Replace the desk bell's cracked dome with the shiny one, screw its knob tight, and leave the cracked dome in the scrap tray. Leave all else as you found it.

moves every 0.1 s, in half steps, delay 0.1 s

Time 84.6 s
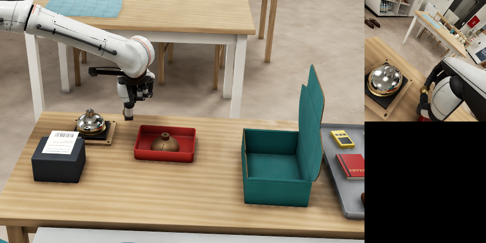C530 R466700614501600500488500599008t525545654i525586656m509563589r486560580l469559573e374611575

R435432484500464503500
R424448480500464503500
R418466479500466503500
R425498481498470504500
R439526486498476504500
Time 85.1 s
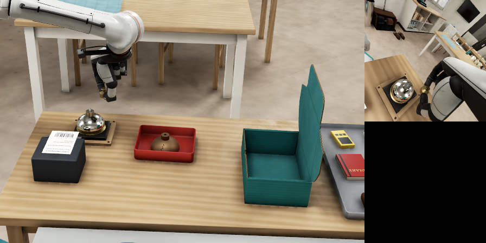C530 R450685610502600501460500592009t525545654i525586656m509564588r486560580l469559573e364604574

R461540491499484506500
R482536494499490506500
R496520498
R497506500
R497498500500500500500
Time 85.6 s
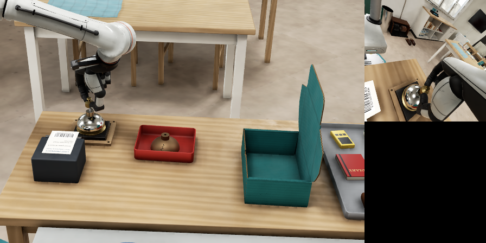C530 R440692608500600500445500584009t525545654i525586656m509564588r486560580l469559573e363604574

hold
hold
R497500500
R497502500
R497504500
R497504500
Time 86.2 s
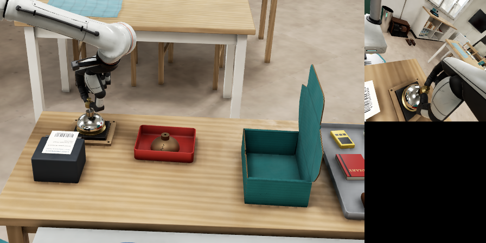C530 R439693608500600500445500584009t525545654i525586656m509564588r486560580l469559573e363604574

R497504500
R497506500
R499506498
R499506498
R497504497
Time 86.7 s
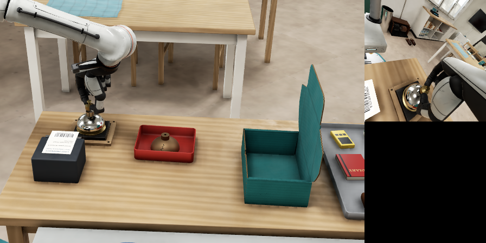C530 R439695608500600500445500584009t525545654i525586656m509564588r486560580l469559573e363604574

R497504497
R499502498
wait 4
R496498498
R495498497
hold
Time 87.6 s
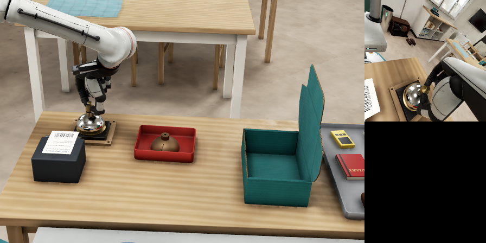C530 R439696608500600500445500584009t525545654i525586656m509564588r486560580l469559573e364604574

hold
R497498497500524500500
R497498497500550500500
R497498497499572498500
R497498497500588497500
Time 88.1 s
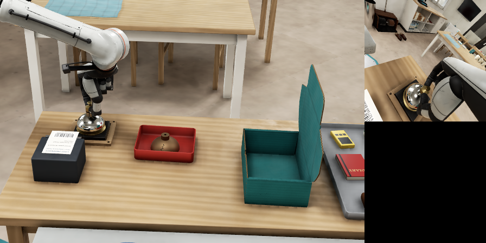C530 R440696608499600499467500595009t524545654i525586656m509564588r486560580l469559573e359602573

R497498497500592497500
R497498497500590497500
R499498498500586497500
R497498500499578496500
R497498500499570496500
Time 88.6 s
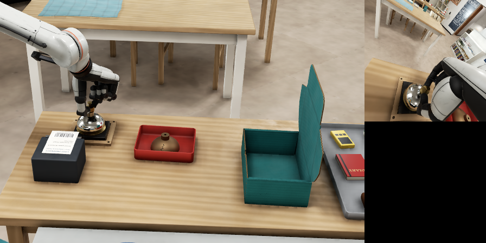C530 R440696607498600500547501588009t524544654i525585655m509564588r486560580l469559573e336595571

R497498500499562496500
R497500500499554496500
R497500500497548497500
R499498498499542498500
R499500498499540498500
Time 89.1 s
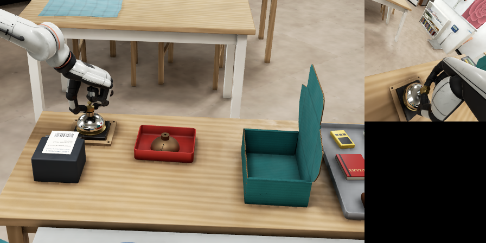C530 R440696607499600500585501552009t524544654i525585655m509564588r486560580l469559573e321594571

R499500498499536498500
R499500498499534498500
R499500498497534500500
R499500498497532500500
R499500498499534498500
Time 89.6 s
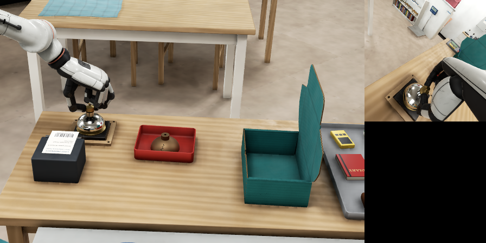C530 R439696607499600500598501521009t524544654i525585655m509564588r486560580l469559573e316594569

R499500498499536498500
R499500498497542500500
R499502498497550500500
R499500498497560500500
R500500497497568500500
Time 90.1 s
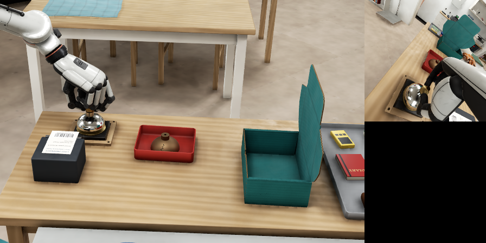C530 R439696607500600501598500481009t524544654i525585655m509564588r486560580l469559573e317594568

R500500497497578500500
R500500497498590501500
R502500499498598501500
R502500499497602503500
R502500499497602503500
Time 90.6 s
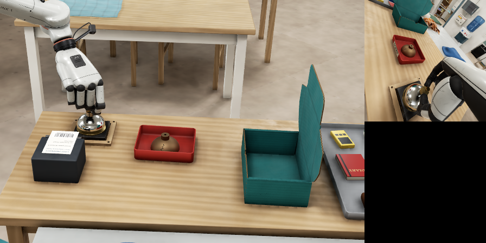C530 R438696607501600501554500416010t524543655i525584655m509564588r486560580l469559573e332595577

R502502499497604503500
R500502497498602504500
R500502497500604503500
R502500496500604503500
R503500497500604503500
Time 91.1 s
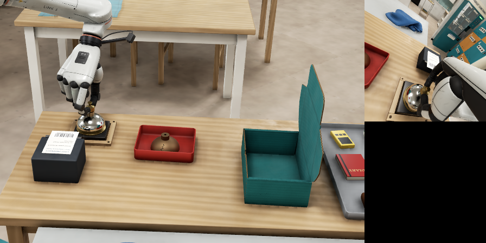C530 R438696607501600500460500408010t523543654i525584655m509564588r486560580l469559573e357603591

R503502497500602503500t504510497i501495498r499501499
R502500496501602502500
R502500496501602502500
R501500494501600502500
R501500494503584500500
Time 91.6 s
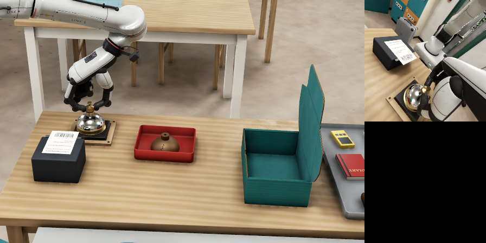C530 R438696608500600499402500480009t523545654i525586656m509564588r485561579l469559572e373612589

R499500496503564500500
R499498496503538500500
hold
hold
R499498498500500500500
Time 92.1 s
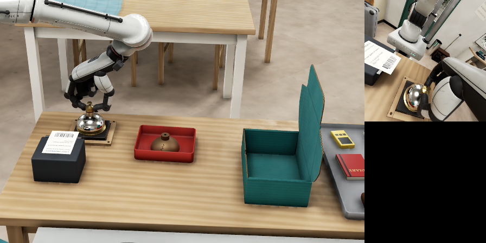C530 R439696608499600499402499520009t524545654i525586656m509564588r485561579l469559572e375612583

hold
R497498497
hold
hold
R498498494502498499500t502504498i501496498
R496500493503498497500t500499500i500499500
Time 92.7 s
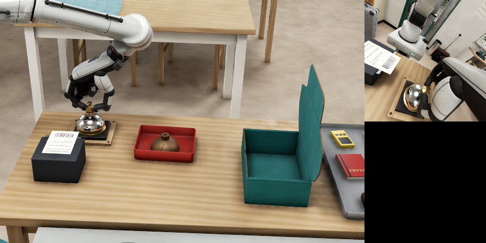C530 R439696608499600499402499520009t524545654i525586656m509564588r485561579l469559572e375612583

R496496493503496497500i500501500
R498490494502494499500t500499500i500502500
R499478498500488500500t500498500i500502500
R498470501500482500500t500497500i500503500r501500500l499500500
R497468500500480500500t500493500i499508500m500498506r501498505l500498503
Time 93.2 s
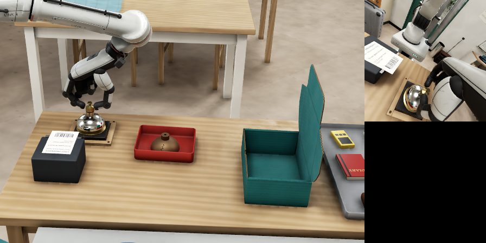C530 R438693607500600500401500512013t524542655i525588656m509564588r485561579l469559572e374611583

R499472498500482500500t500495500m500497510l500498504
R499482498500488500500i499505500m500499512r500496506l501497508
Rm500500509r499498507l501499504
Rm500501506r499499506
Rm500500504r500501505l501500502
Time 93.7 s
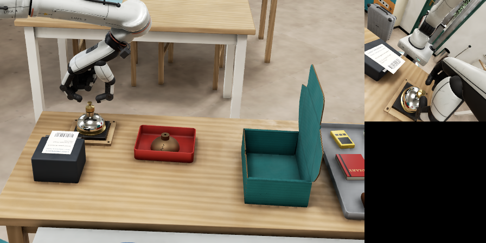C530 R438688608500600501400500501021t524536655i524596656m509562602r486557588l469556580e373611585

Rr500500502
Rt500497505i499506507m499500506l501500502
Rt500484517i501522519m498507531l501499502
Rt501464521i504539520m498539561r500500501
Rt499458514i506540511m500572561r500500502l500500502
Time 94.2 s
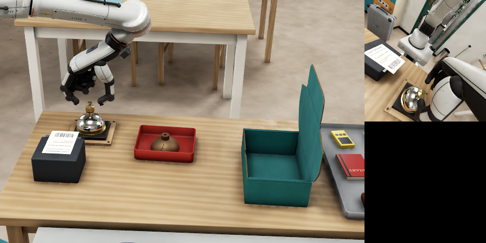C530 R438688608500600500400500501042t524526667i524613672m508564627r486557592l470556582e373611585

Rt498467503i508522502m502575536l500500502
Ri506510499m502545509
Rt499493499i504505499m501521501
hold
hold
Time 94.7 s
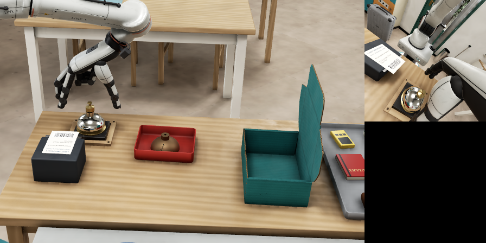C530 R438688608500600500400500501136t522485675i533649677m509647678r486557594l469555584e373611585

R499502498500494500500t499510502i500497501m500494500
R497506497500486500500t499515502i500492501m500488500
R497508497500476500500t500516501i500489500m500489500
R499506496500468500500t500510500m500489500
R499504498500456500500t500509500i501497498m500489500
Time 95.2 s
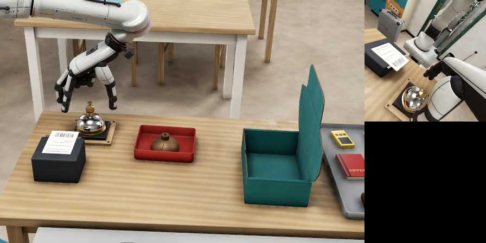C530 R438690607500600500400500491118t521499677i533638680m509638678r486557594l469555584e374612586

R500500500500442500500t500511500i501494499m500488500
R499498498499422498500t500511500i500489500m500488500
R499500498499404498500t500509500i500489500m500488500
R497500500500394500500t500509500i500488500m500488500
R499498498500394500500t500508500i500488500m500488500
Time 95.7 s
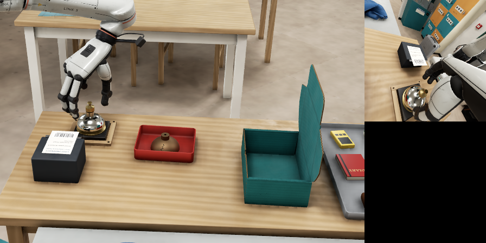C530 R439691607500600500426500433087t521514677i534625678m509620678r486557594l469555584e368609591

R497498497499394498500t500508500i500488500m500488500
R499498498500392497500t500508500i500488500m500487500
R497498500500394497500t500509500i500488500m500487500
R497498500502394499500t500510500i500488500m500489500
R496498498502398499500t500510500i500487500m500494500
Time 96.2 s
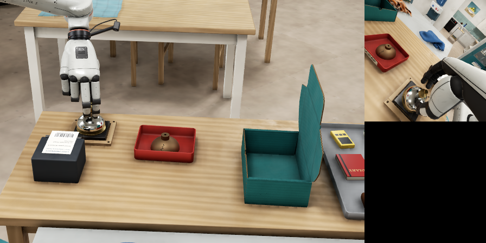C530 R439691607499600500528500404050t521529677i534603678m509598678r486557594l469555584e345598585

R497498497503398497500t500510500i500494500m500497500
R499498498503400497500t500505500i500495500
R497498500503406497500t500501499m500499499
R496498498503418497500t500502500
R497498497505432496500t500502500
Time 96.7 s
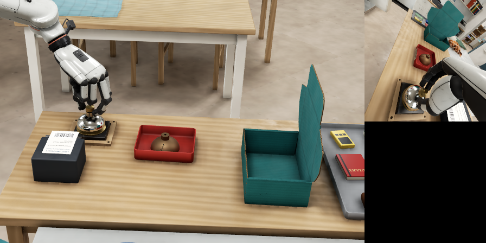C530 R439691608498600499594501466033t521538677i534593678m509593678r486557594l469555585e322594570

R499498498506442498500
R499498498504450499500
R500498497503458497500
R500498497503462497500
R500498497504464499500
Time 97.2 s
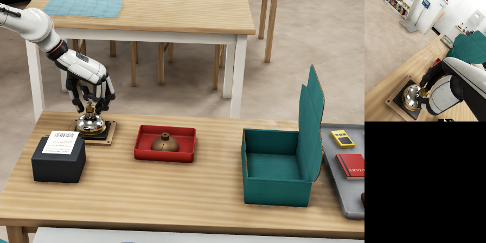C530 R439691608500600499599501516031t522540677i534592678m509592677r486557594l469555585e314594568

R502498499503464500500
R500498500503464500500
R499498498503462500500
R500498497503460500500
R502498499504458502500
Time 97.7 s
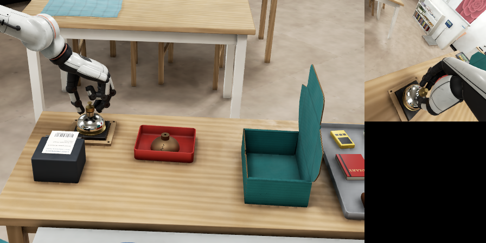C530 R439691607500600498586501550031t522540677i534592678m509592677r486557594l469555585e316594570

R500498500504452502500
R500498500504446499500
R499498498503440500500
R500498497503432503500
R502498499503424503500
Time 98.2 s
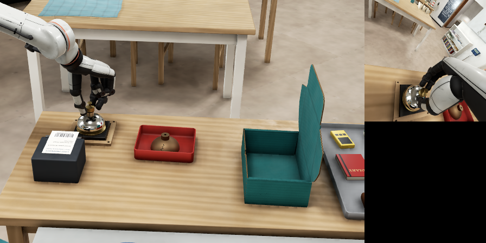C530 R439691608501600499555500583031t522540677i534592678m509592677r486557594l469555585e327594571

R502500499503416503500
R499500498503412503500
R499500498503408503500
R499500498501416504500
R500500497499430506500
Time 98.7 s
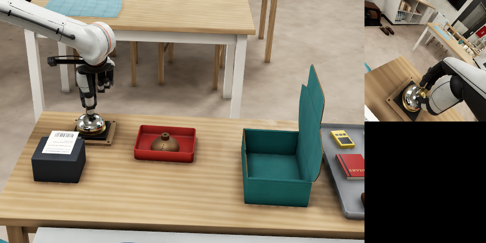C530 R439691608502600500479500598031t522540677i534592678m509592677r486557594l469555585e351599572

R499500498498454504500
R499500498500482503500
R497498500500496503500
hold
hold
